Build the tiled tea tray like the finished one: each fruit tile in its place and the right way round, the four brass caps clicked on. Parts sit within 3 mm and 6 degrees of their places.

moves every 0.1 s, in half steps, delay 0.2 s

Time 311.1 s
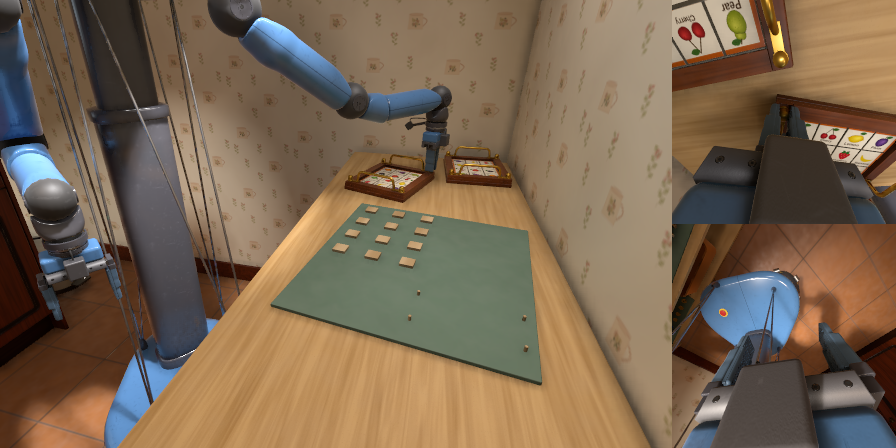C526 R375620404500600500423500437094e321551462 L581597558500600500444500417015e510535521

hold
L500494500500500500510
hold
hold
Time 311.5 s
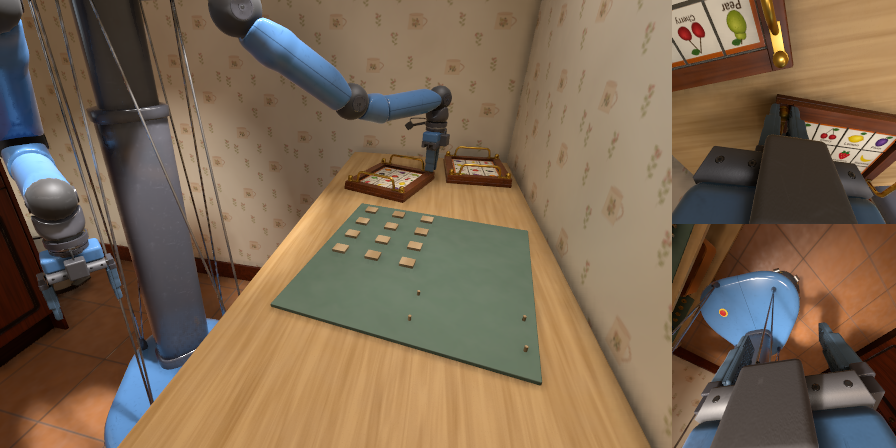C526 R375620404500600500423500437094e321551462 L581597558500600500444500417015e510536521

hold
hold
L497500499
L498500501
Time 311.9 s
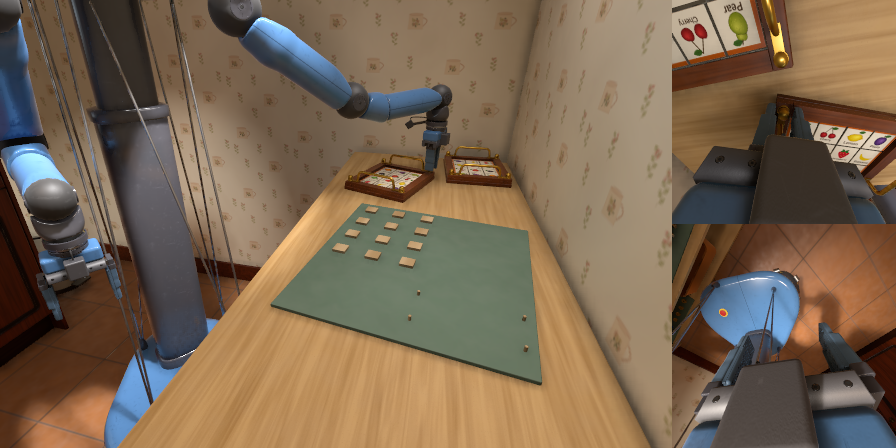C526 R375620404500600500423500437094e321551462 L581596558500600500444500417025e510535521

L502488504499500498500
L504468509497500495504
L509446524492500488500
L515430540487500482524
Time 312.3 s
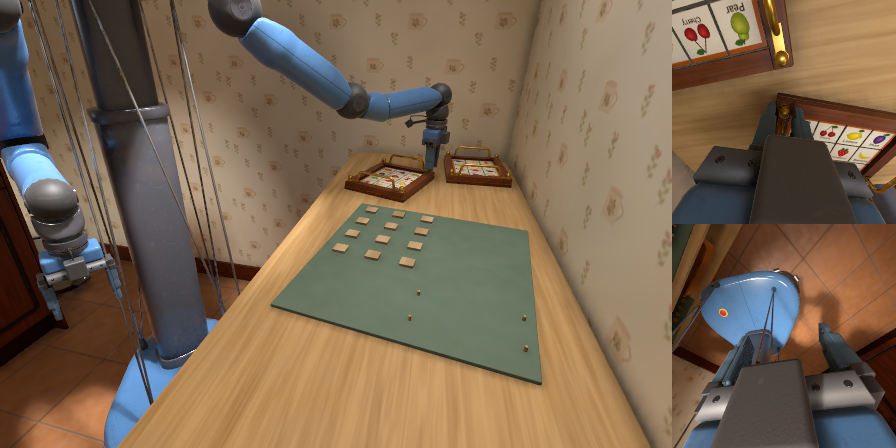C526 R375620404500600500423500437094e321551462 L581594558501600499444500417025e510535521

L518424547485500478500
L518428547485500478528
L516446537488500484500
L509468522493500490500
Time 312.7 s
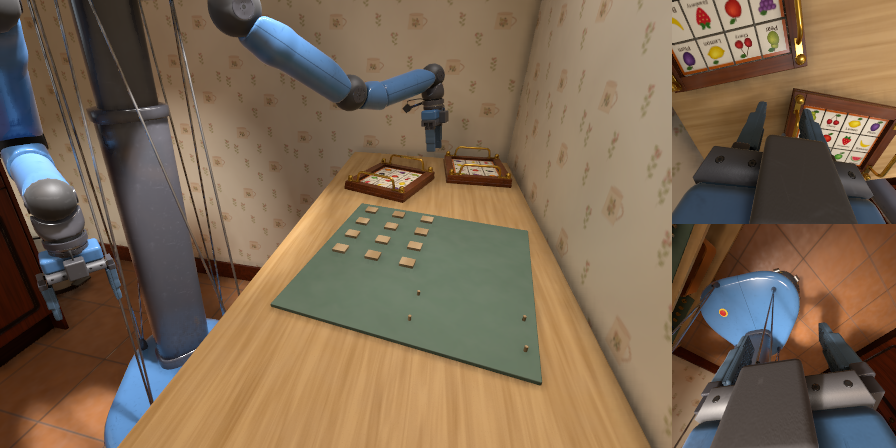C526 R375620404500600500423500437094e321551462 L585579567515598490444500417055e510531528

L504484509497500495500
hold
hold
hold
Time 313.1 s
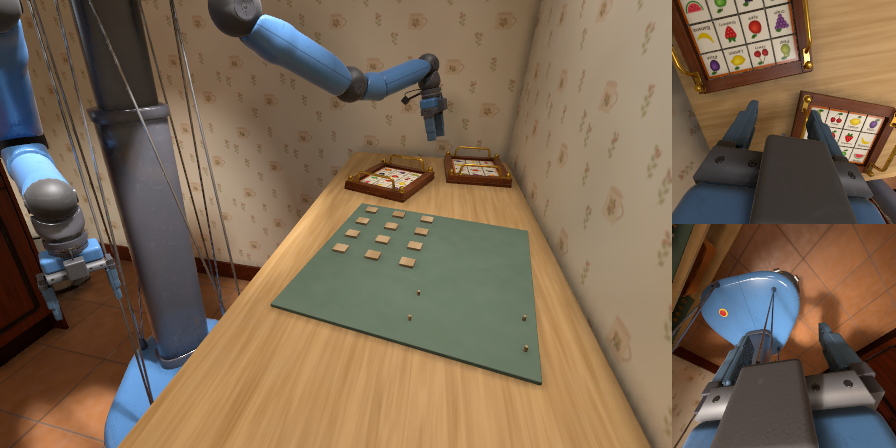C526 R375620404500600500423500437094e321551462 L586573571521597486444500417070e509526533

hold
hold
hold
hold
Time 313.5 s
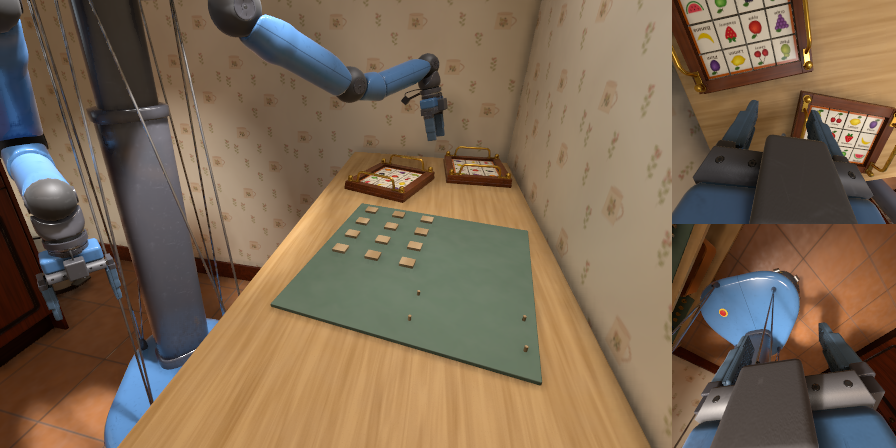C526 R375620404500600500423500437094e321551462 L586573571521597486444500417070e509526533

hold
hold
hold
hold
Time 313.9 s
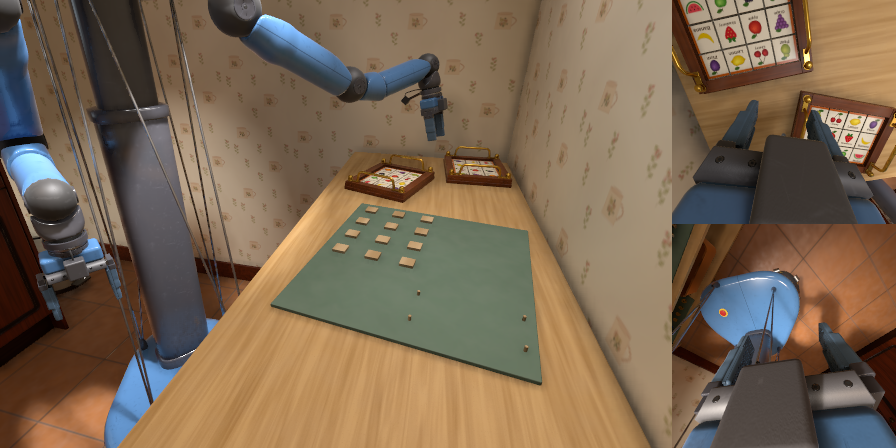C526 R375620404500600500423500437094e321551462 L586573571521597486444500417070e509526533

done
